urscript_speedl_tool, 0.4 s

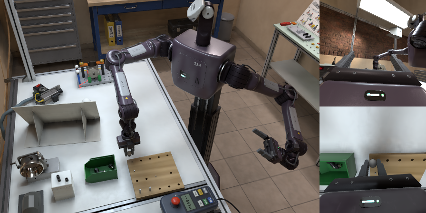R -121 1203 1022, 0 100 0, 94 0 34, 23. L 465 963 902, -82 -57 7, 8 0 100, 110. Base. Camera 1282, 2 65 76, 100 -3 0

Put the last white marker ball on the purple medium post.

speedl(in_tool([0.161, -0.007, -0.008, 0.01, -0.01, -0.09]), a=5) # right
rq_move(227) # right
speedl(in_tool([0.000, 0.000, 0.000, 0.00, 0.00, 0.00]), a=5) # left
rq_move(0) # left
set_base([0.000, 0.000, 0.000])
